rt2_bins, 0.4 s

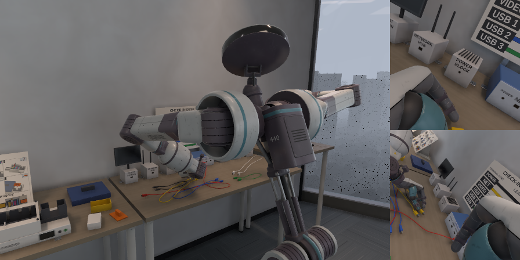R 590 -493 1087, 15 11 -98, 61 77 18, 9, tips 22 37 153, 23 79 155, 9 54 93. L 723 -113 831, 48 -66 -58, -79 -61 4, 9, tips 21 -38 153, 24 -79 155, 8 -54 93. Base. Camera -573 737 1425, 81 -55 -18, -56 -83 0

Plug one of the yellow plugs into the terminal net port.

0 128 128 128 128 128 128 236 128 128 128 128 128 128 128 128 128 129 128 126 128 128 128 236 128 128 128 128 128 128 128 128 128 128 128 128
